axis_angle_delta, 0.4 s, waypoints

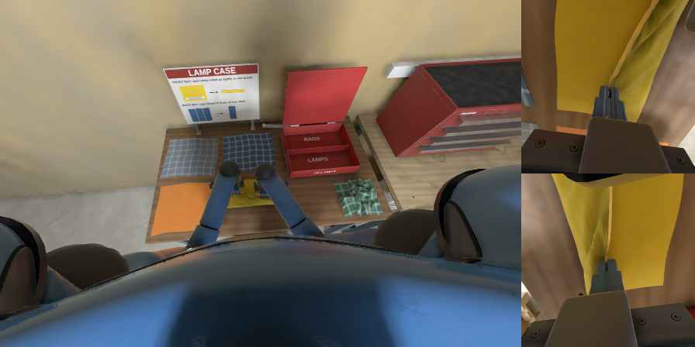R 392 -53 50, 0 0 -100, 100 0 0, 2. L 417 80 51, 0 0 -100, -100 0 0, 2. Base. Head -6 63. Camera 94 -6 859, 45 -5 -89, -10 -99 0

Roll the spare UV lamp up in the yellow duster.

right position: 0.0 -0.1 -0.1; gripper: 0.0
left position: 0.0 -0.1 -0.1; rotation: 0.56 -0.80 -0.21 0.1; gripper: 0.0
base: 0.0 0.0 0.0
